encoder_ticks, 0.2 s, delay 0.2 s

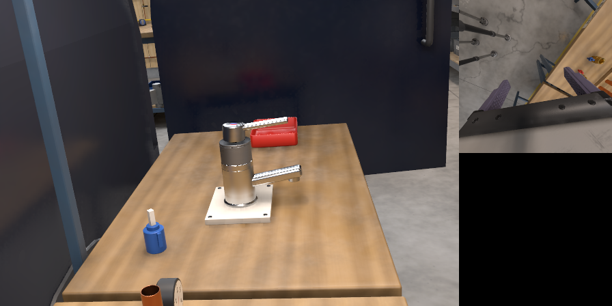R joints -97 109 67 112 -113 -104 22, 565 252 275, 0 7 -100, 68 73 5, 110. Torso joints 653. Base. Camera 808 790 431, 17 -93 -33, -98 -15 -10
944,3290,2812,3324,763,863,2296,110,653,0,0,2048

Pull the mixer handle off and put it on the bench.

945,3291,2813,3323,763,863,2296,110,653,46,-8,2048
